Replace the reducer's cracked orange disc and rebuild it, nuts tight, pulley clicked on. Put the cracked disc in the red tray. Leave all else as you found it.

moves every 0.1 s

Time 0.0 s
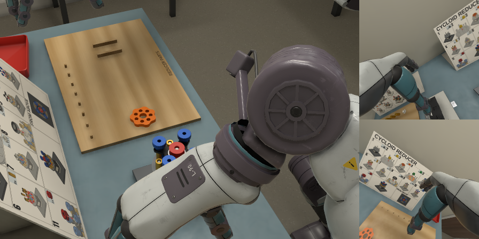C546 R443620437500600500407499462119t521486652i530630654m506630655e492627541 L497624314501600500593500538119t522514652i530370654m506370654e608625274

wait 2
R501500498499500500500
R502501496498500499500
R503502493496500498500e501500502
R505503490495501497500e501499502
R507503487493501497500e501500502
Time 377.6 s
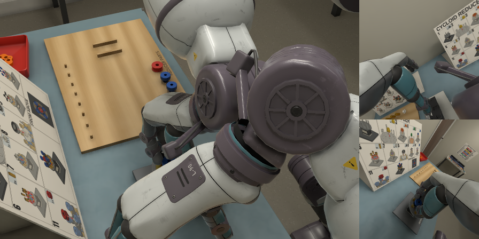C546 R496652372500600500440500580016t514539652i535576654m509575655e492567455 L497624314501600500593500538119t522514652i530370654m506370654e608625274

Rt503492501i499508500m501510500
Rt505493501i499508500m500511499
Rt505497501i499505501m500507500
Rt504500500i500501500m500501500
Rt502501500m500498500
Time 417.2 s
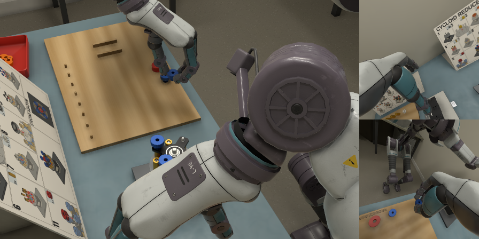C546 R497658438500600500592500461015t522539653i534574654m509575655e498609554 L497624314501600499593500538119t522514652i530370654m506370654e608626274

R507466446500494500500e471484449
R507468446500494500500e473484445
R507470444500493500500t501510498i499495499m500495498e475484441
R508478441500493500500t501511497e478485439
R509487439499493500500t501512497i499494498m500494497e481491436
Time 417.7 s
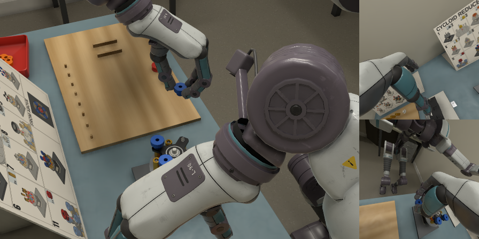C546 R501644409500600501596500473014t522540653i534574655m509575655e484600524 L497624314501600500593499538119t522514652i530370654m506370654e608626274

R508495437499493500500e484496434
R508499437499493500500e488496433
R508503441500493500500e492499437
R507506449499494500500e496499444
R504513468499496501500
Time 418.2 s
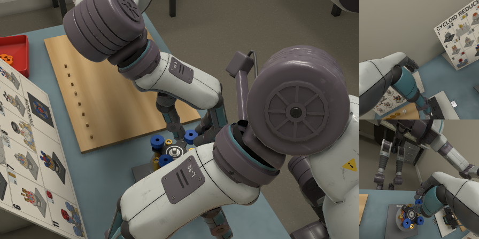C546 R505644379501600501599499485014t522540653i534573654m509575654e479599490 L497624314501600500593499538119t522514652i530370654m506370654e608626274

R501517487
R499514499
Rt501508498i499497499m499496499
hold
hold
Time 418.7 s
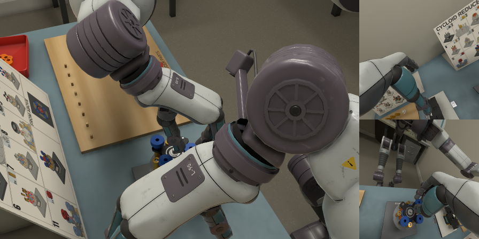C546 R505649377500600500599500485014t522540653i534574655m509575655e478601487 L497624314501600500593499538119t522514652i530370654m506370654e608626274

Ri499496499
R500500500
R500501500
R500503500
R501504500499501499500
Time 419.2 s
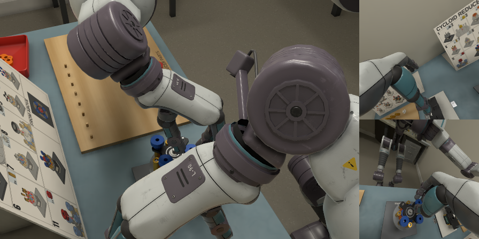C546 R505650377500600500599500485014t522540653i534574655m509575655e478601487 L497624314501600500593500538119t522514652i530370654m506370654e608626274

R501505500
R500504500499511499500
R500502500500528500500e502493531
R500500501500542500500
R501500501500547500500t500509497i499494498m500496498e507481549
